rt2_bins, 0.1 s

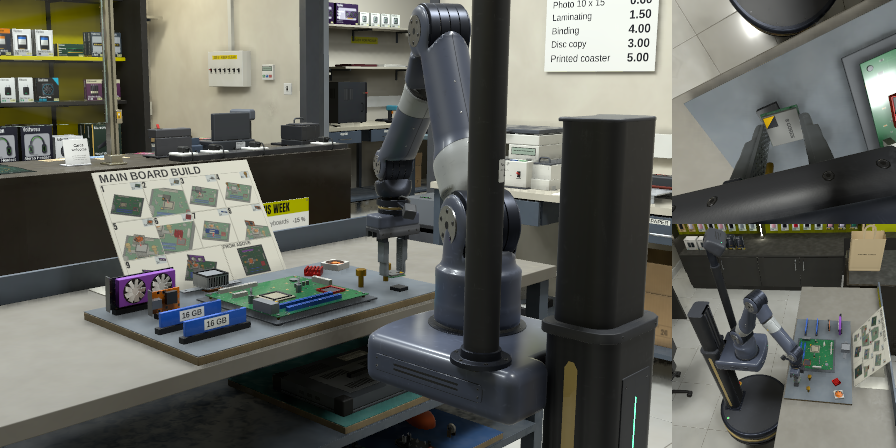R 412 -179 65, 0 0 -100, 13 99 0, 36. Base. Camera -766 1138 469, 71 -69 -17, -70 -72 0

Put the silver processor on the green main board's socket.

0 134 145 132 128 128 104 182 128 128 128
